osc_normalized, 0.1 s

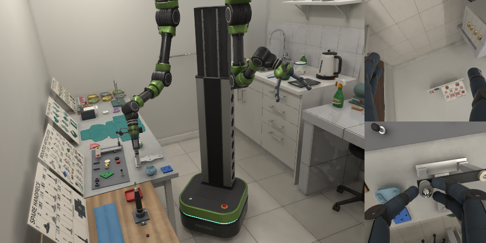R 600 -225 918, -6 -6 -100, -79 -60 8, 19, tips 0 -18 146, 12 18 146, -12 18 146. L 389 562 1230, 41 46 -79, -38 87 31, 126, tips 0 75 145, 12 -74 147, -12 -74 147. Base. Camera 1800 676 1705, -82 -41 -40, -42 91 -8

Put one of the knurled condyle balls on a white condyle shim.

[0.000, 0.000, 0.000, -0.015, 0.007, 0.336, 0.65, 0.000, -0.009, 0.001, 0.000, 0.000, 0.000, 0.000, 0.000, 0.000, 0.000, -0.002, 0.001, 0.000, 0.000, 0.000, -1.00, 0.000, 0.000, 0.000, 0.000, 0.000, 0.000, 0.000, 0.000, 0.000, 0.000, 0.000, 0.000]
